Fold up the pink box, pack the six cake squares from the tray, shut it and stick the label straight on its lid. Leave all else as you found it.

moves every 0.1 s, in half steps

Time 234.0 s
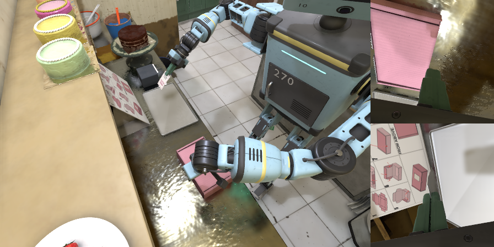C552 R468674467435568465560573532000e557623543 L503673330488597521413500452000e587622311

R536500368499498503500e411486466
R536500368497500506500e395464452
R540508367496500505500
R538504367496498505500
R540508370497498506500e380482394
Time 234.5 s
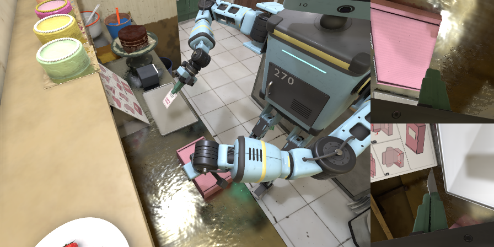C552 R478674431432563463555577531000e528615527 L503673330488597521413500451000e587622312

R544508374496498509500
R546510382492498511500
R547508389491498516500
R549514397490500519500
R553516399488498520500e454542359
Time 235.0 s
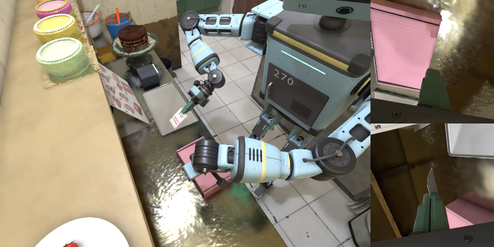C552 R491677401425550457544586525000e505620494 L503673330488597521413500452000e587622311

R556516400488498520500e469548358
R556516400488498520500e486554360
R556516400488498520500e502560363
R556514400489498522500e516558369
R555516403488498520500e527556377
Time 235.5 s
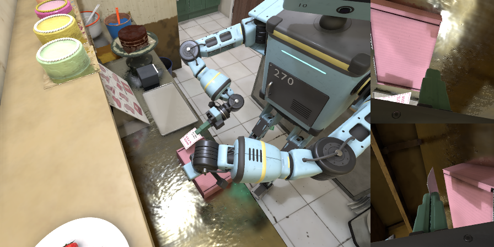C552 R506681374418530452526595515000e502634457 L503673330488597521413500451000e587622312

R551514409490498519500e534548389
R546514421491498516500e537540408
R536508440493498513500
R522504461495498507500
R511504483
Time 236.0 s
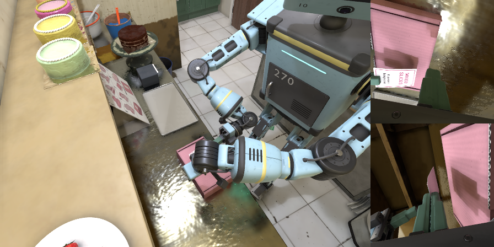C552 R515684357415517449515598509000e511643435 L503673330488597521413500451000e587622312

hold
R500500500500500500500
hold
R500504500
R499518503
R500530504 L499504503
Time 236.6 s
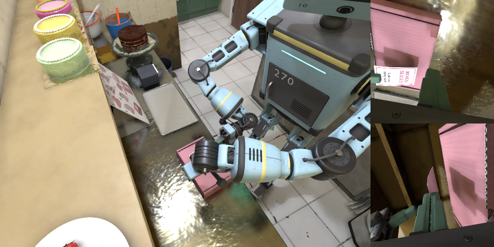C552 R515686357415517450515598509000e511645435 L503673330488597521413500452000e587622311

R498536505 L500516516
R498538505e508514498 L498528530
R498534505501498502500 L497536540
R499526503 L497540545
R499516503 L498542547
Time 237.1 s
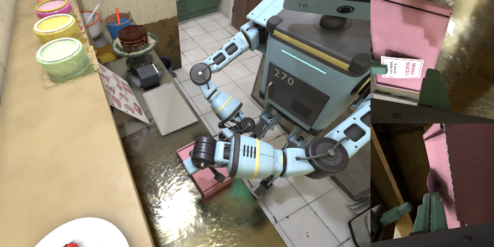C552 R515694358416517449514599509000e513649435 L503681338488597521413500451000e586626314

L499542546e491516516
R500500500 L498542547
L497540545
L498540544
L499538541
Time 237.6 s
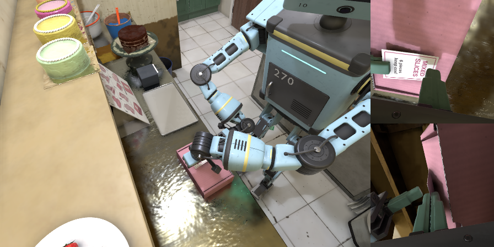C552 R515695359416517449514599509000e513649435 L502692351488597521413500451000e584632320

L500528530
L500522516499500498500
L498516505
L500516504
L501516502
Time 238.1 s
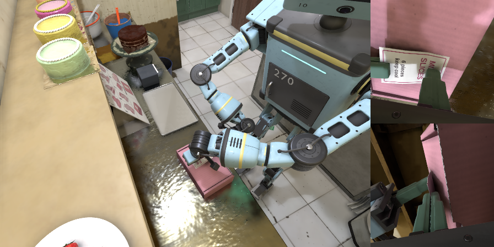C552 R515695358416517449514599509000e513649435 L502697355489597521413500451000e583635323

R500500500500500500514 L502516499
R500498500500500500513
R503494501
R513494507
R523496513e504516507
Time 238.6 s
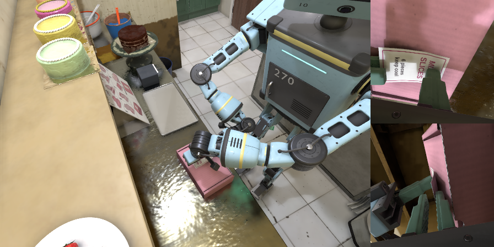C552 R515694359416517449514599509013e513649435 L502698355488597521413500451000e583635324

R525496514e507524512
R520496512e506520511
R512498505e503510505
R503498501
hold
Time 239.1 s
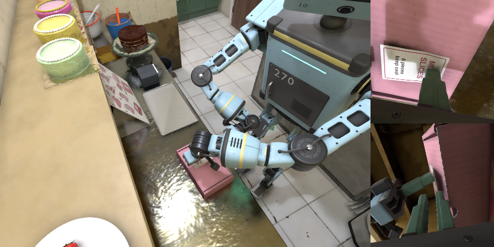C552 R521694362416517449514599509013e515653437 L502698355488597521413500451000e583635323

hold
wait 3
R496500497
hold
hold
R501500502
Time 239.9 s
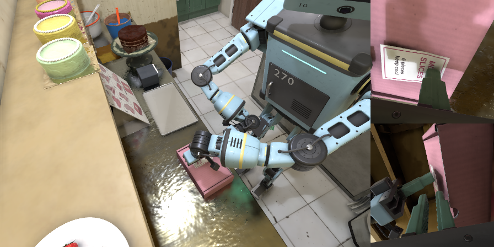C552 R521693361416517449514599509013e515653437 L502698355488597521413500451000e583635323

R508494511501500497500e501510515
R512488523499500494503e499518532 L503514501
R501484536495504482500 L509502504
R483482545491506471505 L519492510
R471472556488506461500 L523494513
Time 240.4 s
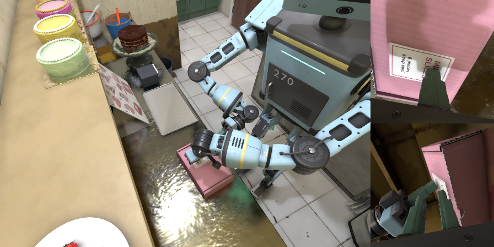C552 R520690370418528450530595504021e512654447 L504697356489597521413500451000e584635321

R466468568487506455505 L520502512
R463468574488506452500e470450618 L515516510
R462468573488508452503e477442623 L507520505
R467470565488508456500e490442617 L503516501
R473476555489506463500e499448605 L505514502502500499500
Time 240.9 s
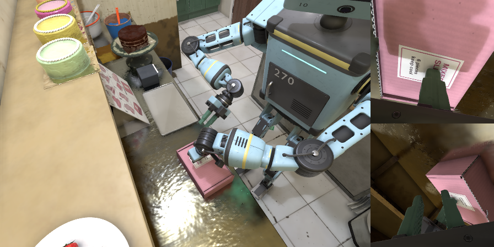C552 R511681389433554450566575491029e506641477 L507698358488597521413499451000e585636319

R479480541491504471500 L512502505
R486486528494502480500 L519492510e505492484
R493490513497502490500 L520494512
R497496504 L515502508
L510516506
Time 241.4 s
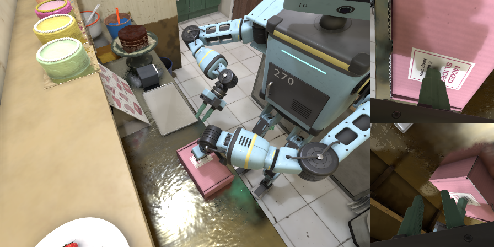C552 R508678394439560448575565487029e507634490 L511698360488597521413500451000e587635316

L505518504
L502516504
L505514504
L511502508
L517492511
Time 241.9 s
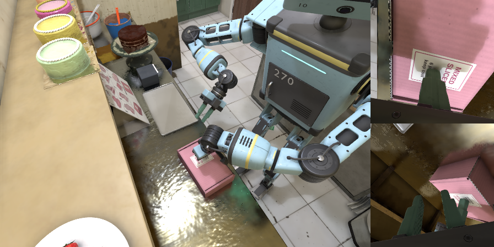C552 R508679394439560449575565487029e507635490 L512698361488597521413500451000e588636315

L517494511
L514502509
L510516506
L505520504
L504516503
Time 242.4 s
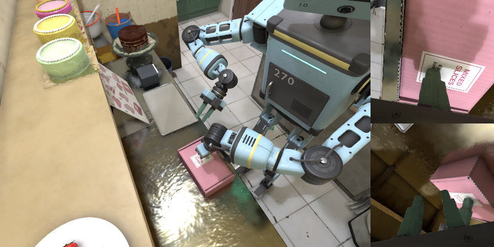C552 R508678394439560449574566487029e507634490 L515698362488597521413500451000e589636313

hold
hold
hold
hold
R482496505505498484512 L503494501
R463490511509496466529 L503472501
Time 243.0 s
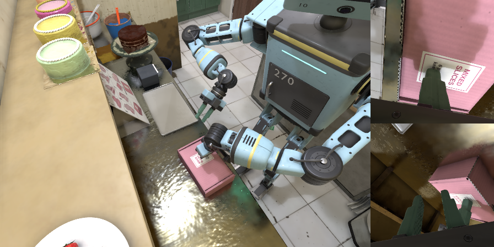C552 R507679394442563449577562489031e507633491 L515698362488597521413500451000e589637313

R452482516510498456500 L502448495
R454482516510498451500 L508442489500498500500e505466479
R454482516510496451515 L514450479502496499517e514468470
R451480515510496451500 L525462462503490501500
R453480514510498451508 L534474445503484501532
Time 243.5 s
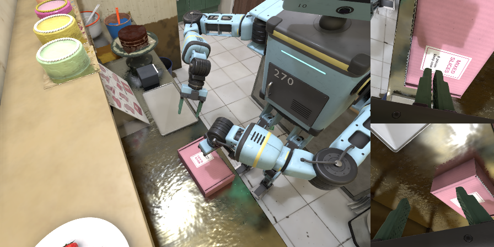C552 R496674398472584454595530496073e508620500 L517686359488597521414500449005e593630306

R463482511509498457500e495496491 L546476433503480501500
R473486510506496465500 L552474423504478503521
R486494508505498479500 L554472419504478503500
R495496503 L556472418503478501516
R500500500 L556472418503478501500e580480450
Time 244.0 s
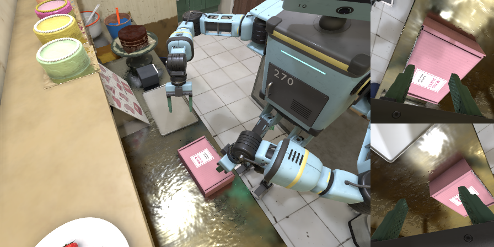C552 R488670401499591459600500499080e507619498 L532678337481596520427500432062e611627290

R500502500500500500500 L555472416503478501513
L552472423503480501500
L549480431503482501505
L537484446501486502500
L525488462501490502500
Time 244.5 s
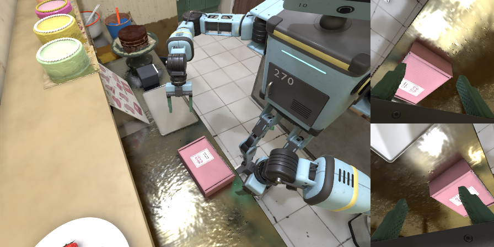C552 R488670400500591459600500499080e507619498 L544671318475595518440500420080e631624281

L512494480
L504498491
hold
hold
hold
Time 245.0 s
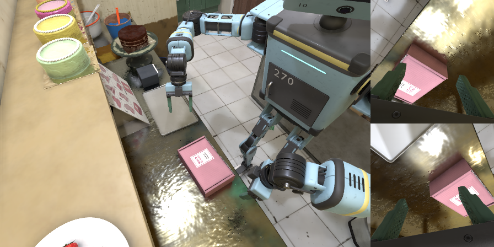C552 R488670401499591459600500499080e507619498 L546670315475595518441500419080e634623280

hold
R501500502
hold
hold
hold
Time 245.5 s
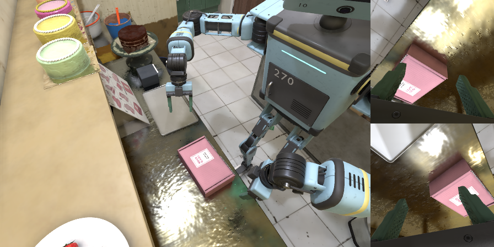C552 R488670401499591459600500499080e507619498 L546670315475595518441500419080e634623280

done
